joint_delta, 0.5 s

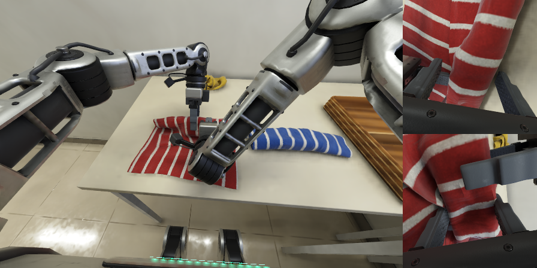R joints 111 -9 -135 119 -142 88 58, 440 -4 44, 90 -3 -43, 43 -1 90, 59. L joints 90 8 -96 56 -68 103 -42, 462 44 52, -44 1 -90, 90 -3 -44, 76. Torso joints 315. Base. Head 3 49. Camera 118 4 385, 66 3 -75, 5 -100 0

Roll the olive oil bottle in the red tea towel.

R500500500501499501501490 L501500500500500501500434 B500500500 E500500
